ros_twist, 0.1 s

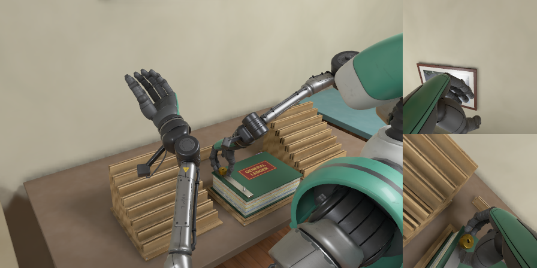R 524 -70 95, -1 -1 -100, 100 -6 -1, 35, tips 14 21 125, 24 71 125, 6 72 125, -10 40 63, -21 39 58. L 558 232 468, 65 23 73, -62 71 33, 34, tips 15 -22 125, 21 -71 125, 4 -72 126, -13 -72 121, -28 -74 110. Base. Camera -57 666 738, 59 -64 -48, -73 -69 2

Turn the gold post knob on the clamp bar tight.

right_twist: {linear: {x: -0.013, y: 0.000, z: -0.004}, angular: {x: -0.01, y: 0.09, z: 1.81}}
right_gripper: {position: 0.035}
right_thumb: {thumb_x: 0.000, thumb_y: 0.000, thumb_z: 0.000}
right_index: {index_x: 0.000, index_y: 0.000, index_z: 0.000}
right_middle: {middle_x: 0.000, middle_y: 0.000, middle_z: 0.000}
right_ring: {ring_x: 0.001, ring_y: 0.000, ring_z: 0.015}
right_little: {little_x: 0.000, little_y: 0.000, little_z: 0.000}
left_twist: {linear: {x: 0.000, y: 0.000, z: 0.000}, angular: {x: 0.00, y: 0.00, z: 0.00}}
left_gripper: {position: 0.034}
left_thumb: {thumb_x: 0.000, thumb_y: 0.000, thumb_z: 0.000}
left_index: {index_x: 0.000, index_y: 0.000, index_z: 0.000}
left_middle: {middle_x: 0.000, middle_y: 0.000, middle_z: 0.000}
left_ring: {ring_x: 0.000, ring_y: 0.000, ring_z: 0.000}
left_little: {little_x: 0.000, little_y: 0.000, little_z: 0.000}
cmd_vel: {linear: {x: 0.000, y: 0.000}, angular: {z: 0.00}}
